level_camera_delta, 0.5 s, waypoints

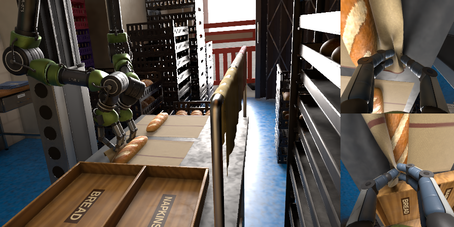R -234 398 959, 14 99 -4, 95 -15 -28, 0, tips 0 -6 143, 12 7 145, -12 7 145. L -228 449 1158, 3 100 -1, -96 3 28, 14, tips 0 16 146, 12 -14 147, -12 -16 147. Base. Camera 470, -2 29 96, 100 8 0

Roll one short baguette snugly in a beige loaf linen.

R500500500500500500501t500502499i500498499m500499500 L503502499501500501486t500490500i500510500m500509500 B500500500
